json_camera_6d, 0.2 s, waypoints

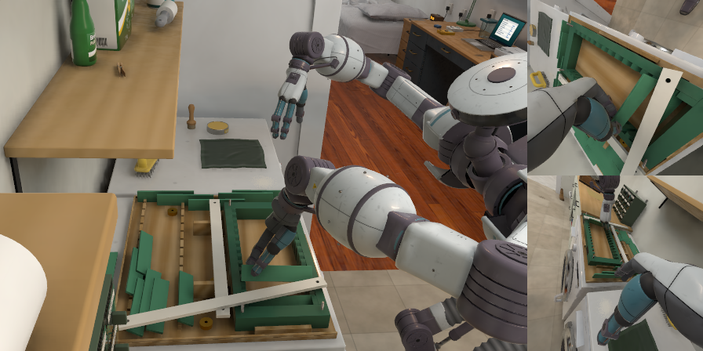R 81 -154 1608, -7 87 48, -47 40 -79, 119, tips 21 -14 152, 34 130 154, 9 130 155. L -14 206 1168, -54 84 -8, 8 -4 -100, 0, tips 21 -47 153, 30 -67 154, 6 -68 154. Base. Camera 825, 7 -87 -48
{"right": {"position": [0.081, -0.154, 1.608], "rotation": [0.881, 0.283, -0.380, -0.468, 0.396, -0.790], "gripper": 0.119, "thumb": [0.021, -0.014, 0.152], "index": [0.034, 0.130, 0.154], "middle": [0.009, 0.130, 0.155]}, "left": {"position": [-0.014, 0.206, 1.168], "rotation": [0.841, 0.540, 0.041, 0.077, -0.043, -0.996], "gripper": 0.000, "thumb": [0.021, -0.047, 0.153], "index": [0.030, -0.067, 0.154], "middle": [0.006, -0.068, 0.154]}, "base": [0.000, 0.000, 0.000]}

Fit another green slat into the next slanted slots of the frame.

{"right": {"position": [0.081, -0.154, 1.608], "rotation": [0.881, 0.283, -0.380, -0.468, 0.396, -0.790], "gripper": 0.119, "thumb": [0.021, -0.014, 0.152], "index": [0.034, 0.130, 0.154], "middle": [0.009, 0.130, 0.155]}, "left": {"position": [-0.015, 0.210, 1.168], "rotation": [0.835, 0.548, 0.043, 0.075, -0.036, -0.997], "gripper": 0.000, "thumb": [0.019, -0.069, 0.144], "index": [0.029, -0.052, 0.148], "middle": [0.007, -0.060, 0.151]}, "base": [0.000, 0.000, 0.000]}
